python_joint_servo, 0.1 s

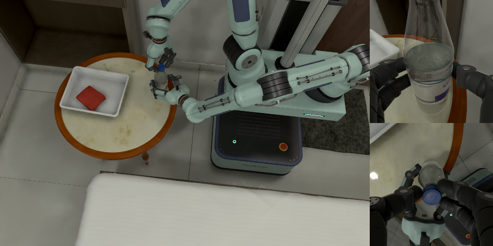R joints 61 -13 -26 139 -22 39 131, 53 -547 734, 0 0 -100, -76 65 0, 24, tips 0 -25 176, 15 18 177, -15 24 177. L joints -60 93 13 74 -84 -52 138, 53 -546 610, -69 -64 -34, -68 73 0, 55, tips 0 37 176, 15 -39 178, -15 -41 178. Torso joints 291. Camera 865 -406 1892, -43 -1 -90, -10 99 4
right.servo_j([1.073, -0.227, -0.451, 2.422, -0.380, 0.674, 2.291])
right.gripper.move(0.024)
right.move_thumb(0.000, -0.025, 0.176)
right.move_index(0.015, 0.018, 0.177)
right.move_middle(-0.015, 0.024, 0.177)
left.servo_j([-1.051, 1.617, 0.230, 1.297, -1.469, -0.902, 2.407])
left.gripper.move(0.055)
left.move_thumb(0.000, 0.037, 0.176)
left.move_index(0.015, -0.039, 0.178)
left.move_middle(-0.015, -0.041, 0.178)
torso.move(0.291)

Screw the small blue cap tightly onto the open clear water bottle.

right.servo_j([1.073, -0.227, -0.451, 2.422, -0.380, 0.674, 2.292])
right.gripper.move(0.038)
right.move_thumb(0.000, -0.032, 0.176)
right.move_index(0.015, 0.030, 0.178)
right.move_middle(-0.015, 0.029, 0.178)
left.servo_j([-1.051, 1.618, 0.230, 1.297, -1.470, -0.901, 2.411])
left.gripper.move(0.040)
left.move_thumb(0.000, 0.023, 0.173)
left.move_index(0.015, -0.029, 0.176)
left.move_middle(-0.015, -0.030, 0.176)
